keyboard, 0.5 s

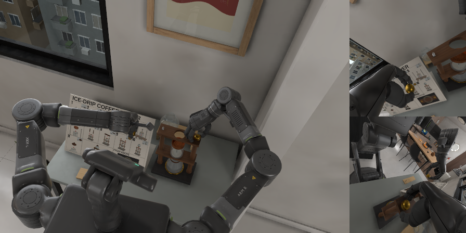R 182 988 728, 0 100 0, -95 0 -32, 38, tips 15 20 124, 24 74 126, 6 74 126, -10 40 66, -21 39 59. L -88 998 740, 0 100 0, -13 0 -99, 19, tips 15 -28 124, 24 -62 126, 6 -63 125, -10 -42 56, -22 -42 51. Base. Camera 2037, 7 76 64, 100 -9 0

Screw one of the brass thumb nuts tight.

R> d1 L> d100 r34 w27 q10 x15
